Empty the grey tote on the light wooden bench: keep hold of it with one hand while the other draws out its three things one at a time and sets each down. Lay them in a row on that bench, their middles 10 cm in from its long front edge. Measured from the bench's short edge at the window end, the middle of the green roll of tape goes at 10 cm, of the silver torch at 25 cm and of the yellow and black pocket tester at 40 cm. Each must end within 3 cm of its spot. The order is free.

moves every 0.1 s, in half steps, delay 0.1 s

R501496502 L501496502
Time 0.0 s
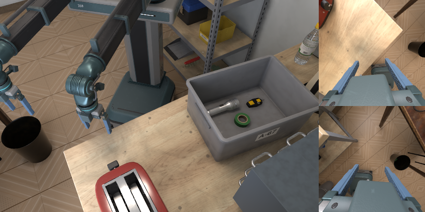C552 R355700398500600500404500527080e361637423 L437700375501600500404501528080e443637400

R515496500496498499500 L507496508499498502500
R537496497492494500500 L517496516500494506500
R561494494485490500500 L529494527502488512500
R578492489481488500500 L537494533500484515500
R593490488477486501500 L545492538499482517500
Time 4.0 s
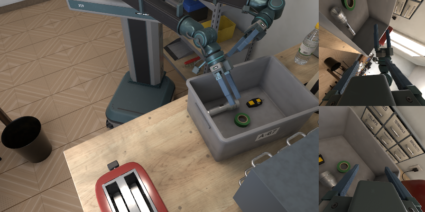C552 R566674387543560432455449427080e519637449 L567658434431534436517422440080e587637487

R566522503506490521500 L523486508500496506500
R547516504505492515500 L507492504
R526508503503494510500
R507500502
hold
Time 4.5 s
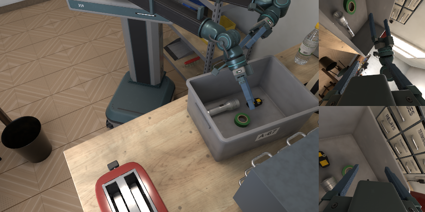C552 R580680387538569438470446422080e537637444 L572657435432531434522422441080e592637489

hold
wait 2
R498498501
R499506502e504512499 L499506502e501512502
R499522502e502528501 L499522502e501528502
R501538502e504540499 L499538502e500540500
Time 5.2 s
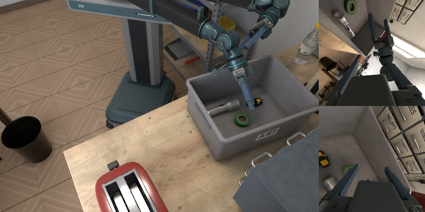C552 R580682387538569438469446421080e537637444 L572658435432531434522422441080e592637489

R500548500e506544494 L498548501e500544500
R498550501e506544494 L498550501e498544499
R496548501e505542496 L499548502e500542500
R499546502e504544499 L499544502e500544500
R499538502e501542502 L499536502e501542502
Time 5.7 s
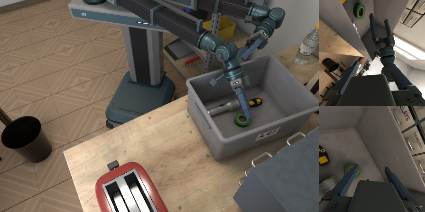C552 R580695387538570439470447421080e538649443 L572672435432533434521423440080e592649489

R499524502e499534504 L498522501e501534502
hold
L497494503
hold
hold
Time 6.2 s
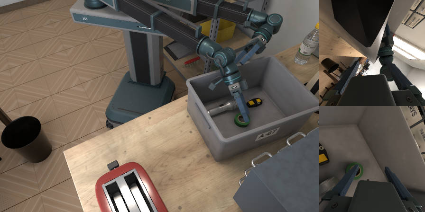C552 R580699387538568438469446421080e537656444 L572676435432531434522422441080e592656489

hold
L506496498
L513498494502498499480
L513498494
L509496495
hold
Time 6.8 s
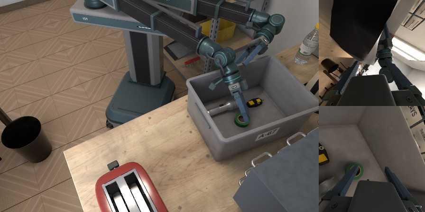C552 R580700387538569438469446421080e537656444 L575677434432532433522423441080e594656488

hold
L499496502500500500460
L499496502500500500460
L499496502500500500460
L498494501500500500469
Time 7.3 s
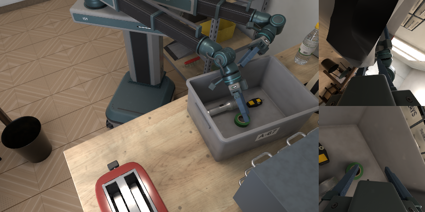C552 R580700387538569438469446421080e537656444 L575677433432532433522423440024e595656488

L498494501
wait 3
R494494506 L492494507
R486496515 L486494515
R478496525 L473494529
R471494536 L464494538
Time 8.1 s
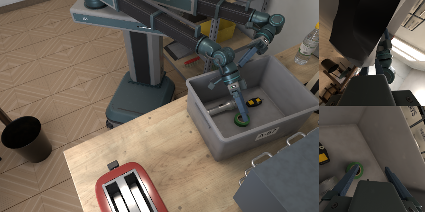C552 R579700388538569438469446421080e536656445 L574677434433532433523423441017e594656489

R465494542 L458494546
R462494545 L455494551
R460494548 L453494552
R462496547 L454494549
R465496544 L458494546
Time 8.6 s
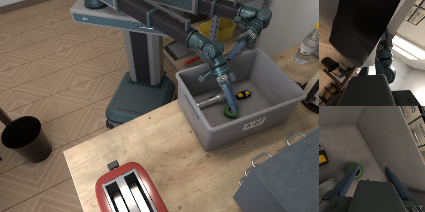C552 R570699399539568438469446422080e527656456 L564677446433532433523423441017e583656500

R469496537 L464494540
R477496528 L473494529
R485496519 L483494520
R492496509 L491494511
R495496504
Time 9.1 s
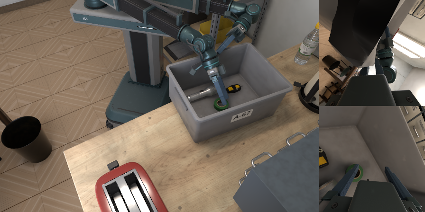C552 R563699408538568438469446421080e520656464 L556677454433532433523423441017e574656508

hold
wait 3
R499494502
R497494503
hold
hold
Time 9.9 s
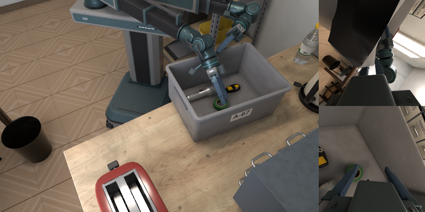C552 R562699408539568438469446422080e519656465 L555677455433532433523423441017e574656508

hold
R504506513508498498500
R509516524518496497500
R511526528527498498500
R509532529533500498500
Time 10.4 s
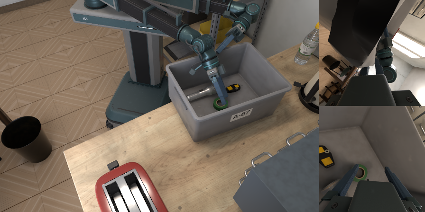C552 R564702411540573445470454417080e519656464 L555677455433532433523423441017e574656508

R505532524534504502500
R497532518535508504500
R491528511533510507500
R487524506533510507500
R487520504530508508500
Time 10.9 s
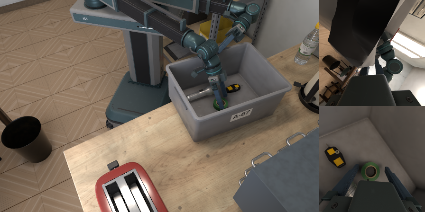C552 R564712416535588469465481408080e523656455 L555677455433532433523423441017e574656508

R487514504525506507500
R489508505521506506500
R491504505516506505460
R493502504510504505460
R494500502507502504460
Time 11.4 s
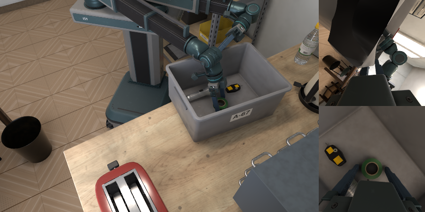C552 R562716417528595486460498408080e525656445 L555677455433532433523423441017e574656508

R497498503504502501460
R499496502500500500460
R499496502500500500490
R498496501500500500490
R498496501500500500490
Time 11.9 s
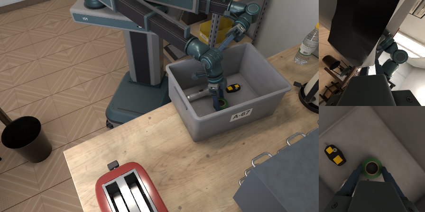C552 R561716417527596488460500409059e526656443 L555677455433532433523423441017e574656508

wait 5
R500492500491496499500
R504488499482492497500
R508482498474490496500
R509474495465488496500
R508466493457486496500
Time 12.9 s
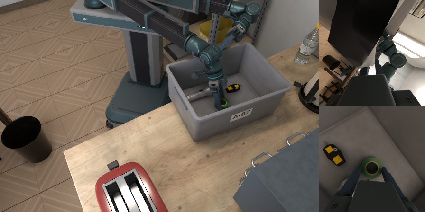C552 R563714416530592475465487407059e525656448 L555677455433532433523423441017e574656508

R508456491453484498500
R500448481449488499500
R494440468448494501500
R485434458449502503500
R475430451449508505500
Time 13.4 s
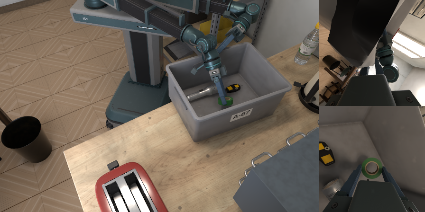C552 R563702410534573440474446420059e523656464 L555677455433532433523423441017e574656508

R465426454452510506500
R458422458454512508500
R451420463456512507500
R445418463458514507500
R435416464458516507500
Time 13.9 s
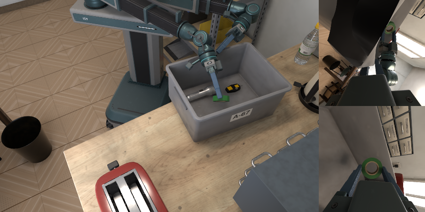C552 R553683398523542412473416452059e519656470 L555677455433532433523423441017e574656508

R426414464460516506500
R417416462461516503500
R411424462465516502500
R403436463473514500500
R397450463479514498500
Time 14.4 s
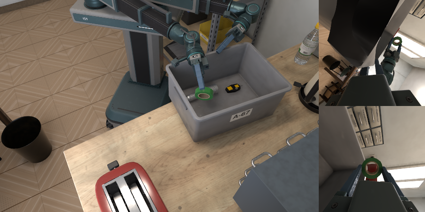C552 R532663387509511401473405487059e510656468 L555677455433532433523423441017e574656508

R395468463486514496500
R395486463496514495500
R395506463504514493500
R398522466512512492500
R400534468518512490500
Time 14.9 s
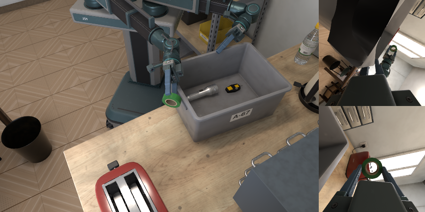C552 R503660376497506400467406496059e492656460 L555677455433532433523423440017e574656508

R403544469522512489500
R403550471524512491500
R406554472526510490500
R408558474528510487500
R409560476529510487500
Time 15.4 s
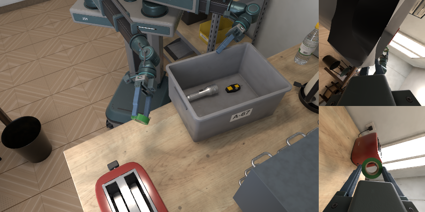C552 R477674367488528405457412480059e474656450 L555677455433532433523423440017e574656508

R409562477532510488500
R412564479533510486500
R414566478535508485500
R414566480537508485500
R419566483538506482500
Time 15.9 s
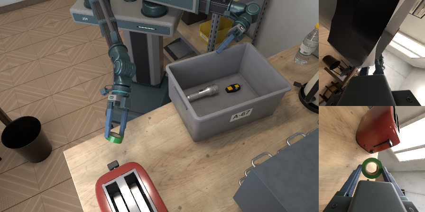C552 R453692359486557419444428459059e455656436 L555677455433532433523423440017e574656508

R426564485538506480500
R437562486542504479500
R451558490544502478500
R465550494545500476500
R478542496542500475500
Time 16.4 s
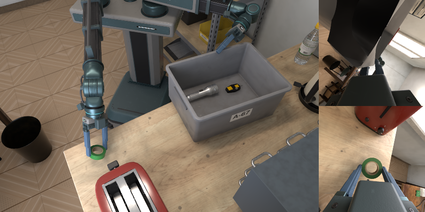C552 R436710355497585447431460440059e434656416 L555677455433532433523423440017e574656508

R487530498539498478500
R492518500534498481500
R492510502526498484500
R494502502519498488500
R497500503512500492500
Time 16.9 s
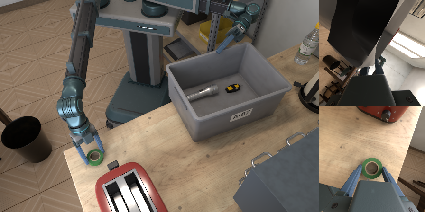C552 R433717354515596476428494431059e421656396 L555677455433532433523423440017e574656508

R497498503509500495500
hold
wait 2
R499496502500500500521
hold
hold
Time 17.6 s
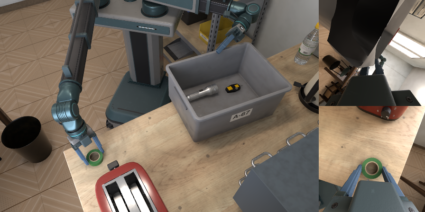C552 R433717354518597482428500431059e419656391 L555677455433532433523423440017e574656508

hold
hold
hold
R498494501494498500500
R500490500485496500500
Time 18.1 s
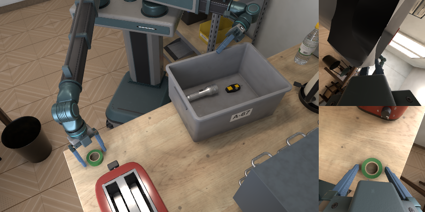C552 R433717354518597482428500430080e419656391 L555677455433532433523423440017e574656508

R502486501477496501500
R506478500469494501500
R513466502459490502500
R523456506453488502500
R539446511451486503500
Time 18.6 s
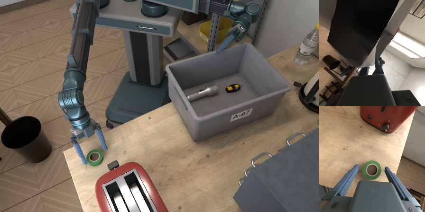C552 R435711354519588456433479429080e420656404 L555677455433532433523423440017e574656508

R560438517451484503500
R576434523453484502500
R583432525455484503500
R587434526459486504500
R590436529461486503500
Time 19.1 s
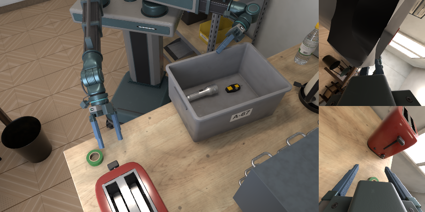C552 R454695359525562426445446436080e431656428 L555677455433532433523423440017e574656508

R592438528465484502460
R591440531467484502460
R591440531468486504460
R593440532468486504500
R594442534470486503460
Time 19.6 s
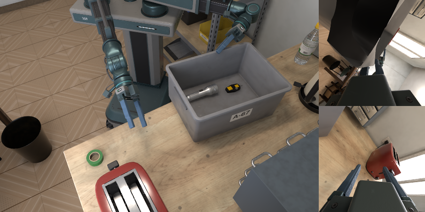C552 R480680367534538414455426450060e448656444 L555677455433532433523423440017e574656508

R592444535470486503471
R593446537471486502500
R595448538472486504500
R596450540474484504500
R596454542476484503500
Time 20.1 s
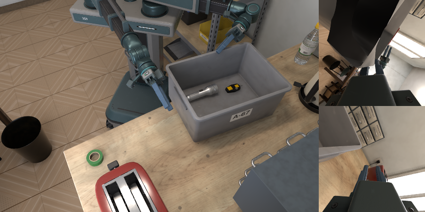C552 R507666376545516412464413466024e465656453 L555677455433532433523423440017e574656508

R596460542478486505500
R599466543479486506500
R602476546483486507500
R600486547490486507500
R601496549494486508500
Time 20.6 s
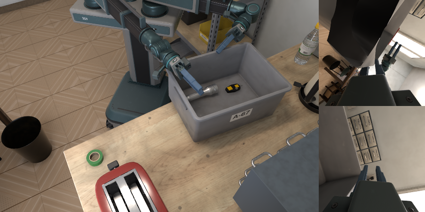C552 R534659388556504417473406478024e482656460 L555677455433532433523423440017e574656508

R601506549500486508500
R596524548511486507500
R590542548521486508500
R582558548531486507500
R571570549542488506500
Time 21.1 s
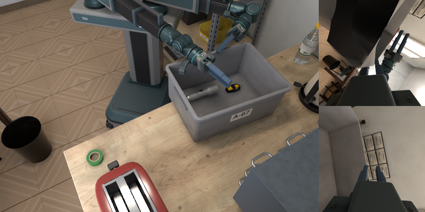C552 R561666400566516426484407466024e501656465 L555677455433532433523423440017e574656508

R561576548546488507500
R550576547548488506500
R542574548550490508500
R535568548550492508500
R531564547549492510500
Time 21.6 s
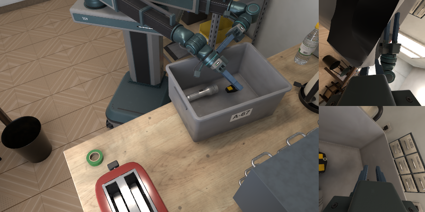C552 R577687413570549448494431428024e513656464 L555677455433532433523423440017e574656508

R525558549550492512500
R521550550548492513500
R516542545541494512500
R510532539533496513500
R505520530522496510500
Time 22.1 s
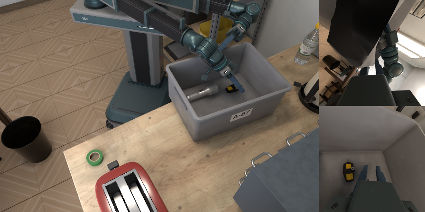C552 R583702425565573479505468405024e523656457 L555677455433532433523423440017e574656508

R502510520512498507500
hold
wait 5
R498496501
hold
hold
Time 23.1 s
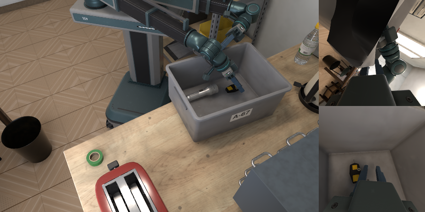C552 R584705428562577486507476403024e526656455 L555677455433532433523423440017e574656508

hold
R499502511507498502500
R500508521514498506500
R502514527518500511500
R499516530519498515500
R496516526517498516500
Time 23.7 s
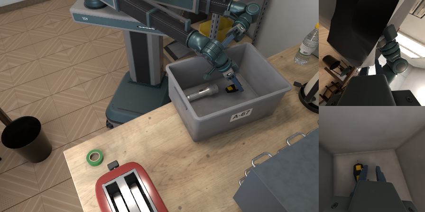C552 R584707432559581493509485402024e529656454 L555677455433532433523423440017e574656508

R494514521513500517500
R495512516510500514500
R495508512507500510500
R496504507505500509500
R497502505502498506500
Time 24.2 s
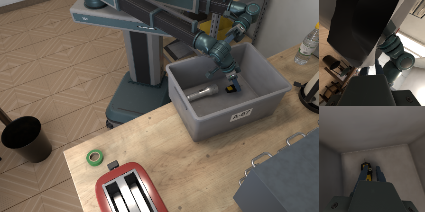C552 R584712437547588504511499401024e535656452 L555677455433532433523423440017e574656508

R497498503
R497496503500500500500
hold
hold
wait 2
R498498501501500502500
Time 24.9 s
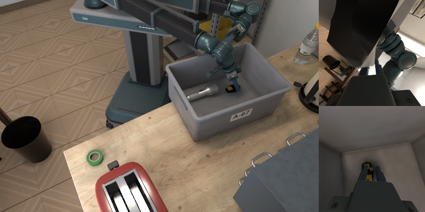C552 R583712437545589505511500401024e536656452 L555677455433532433523423440017e574656508

hold
R501498502499500502500
R499498502499500502500
R499498502499500502500
R498498501
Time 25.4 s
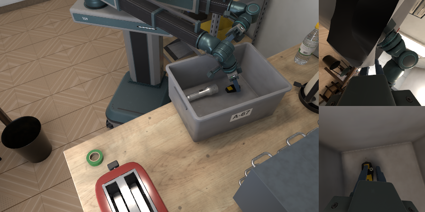C552 R583713437542590505511500401024e537656452 L555677455433532433523423440017e574656508

R499496502 L499496502500500500500
hold
R499496502500500500500
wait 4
R498496501500500500476
hold
hold
hold
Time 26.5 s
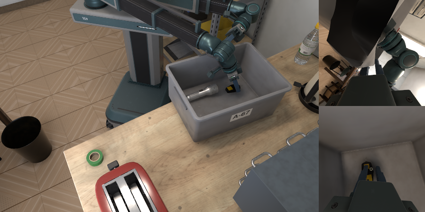C552 R583713437542591505511500401018e538656451 L555677455433532433523423440017e574656508

R501496502 L499496502
hold
hold
hold
R503488489499500490500
R505482475500500485500
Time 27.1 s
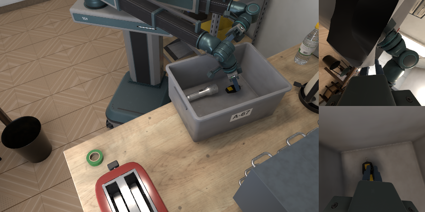C552 R583713437542591505511500401008e538656451 L555677455433532433523423440017e574656508

R497492463499502496500
R490506459497502511500
R487512472497500518500
R486512488500500519500
R487508498499500517500
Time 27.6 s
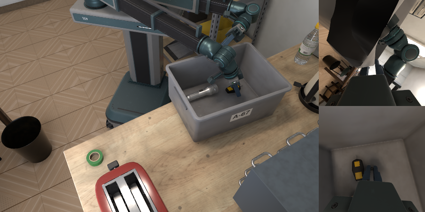C552 R583714428540591503511499401008e538656444 L555677455433532433523423440017e574656508

R492504500499500511500
R494500502500500506500
hold
hold
R499494502500500500510
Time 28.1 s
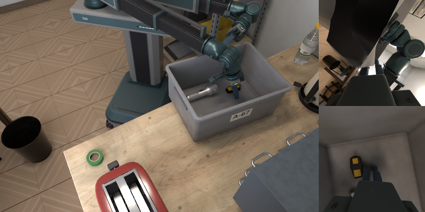C552 R581716428531595503511500401008e542656443 L555677455433532433523423440017e574656508

R499494502500498500509
hold
hold
R501494502499500498500
R503490503501500491500
R508484506505498484500
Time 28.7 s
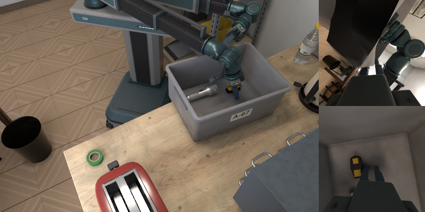C552 R581716428532595504512500401017e542656443 L555677455433532433523423440017e574656508

R512476513508496477500
R515470523509494474540
R507474529509492481540
R499484530505492488540
R496490520501494496538
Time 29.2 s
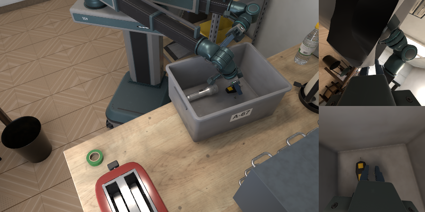C552 R584711432548587512516504401024e535656443 L555677455433532433523423440017e574656508

hold
hold
hold
hold
hold
R491500513499494502500
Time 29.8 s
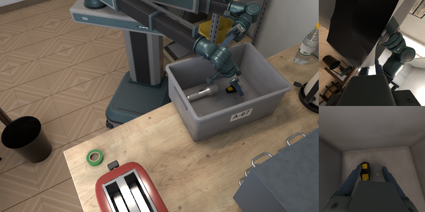C552 R584710434549586513519504402062e534656444 L555677455433532433523423440017e574656508

R487504525496486507500
R489510524493480512500
R491514517491478517500
R493512511491480517500
R494510506490482516500
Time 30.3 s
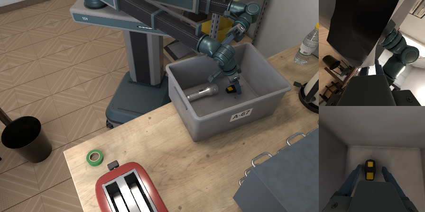C552 R581714439538591515533502406062e538656447 L555677455433532433523423440017e574656508

R494506502491486513500
R494502502494490508460
R496500501495492506460
R498500501497496505460
R499498502499498502500
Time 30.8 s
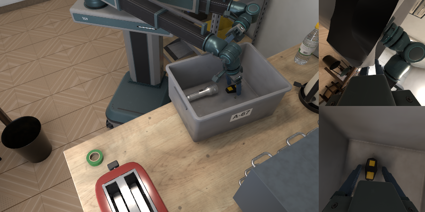C552 R580716439528595513543500410062e543656448 L555677455433532433523423440017e574656508

R499496502500498500460
R499496502500500500460
R498496501500500500490
R499496502500500500490
R499496502500500500490
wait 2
R498490499500500492500
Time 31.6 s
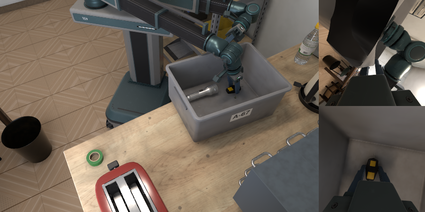C552 R581716439527596513544500410038e544656448 L555677455433532433523423440017e574656508

R498484492496502480500
R498474488493504471500
R500464485493504462500
R496452480488504455500
R495440476484506453500
